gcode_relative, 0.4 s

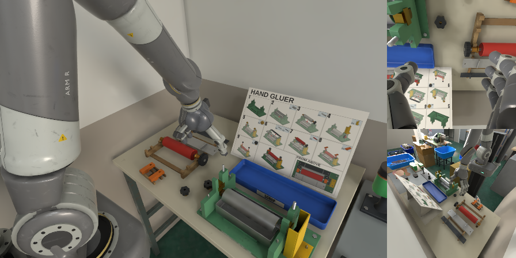R 528 20 1037, 28 1 -96, 10 99 4, 132, tips 0 -78 176, 30 78 178, 0 78 178, -30 77 178. Base. Camera 16 -368 1518, 64 54 -55, 59 -80 -10

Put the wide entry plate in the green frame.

G91 G1 X52.4 Y69.5 Z-25.8 A1.9 B-0.3 C0.7 S135.7
